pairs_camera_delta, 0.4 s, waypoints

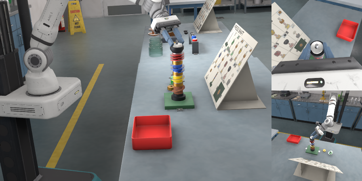R 163 -194 1554, 41 81 -43, -88 21 -43, 39. Camera 1383, -7 -94 -33

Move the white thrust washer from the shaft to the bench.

position x=-4 y=-50 z=-20 rotation rx=+0.5 ry=-0.1 rz=+0.2 grip=-12
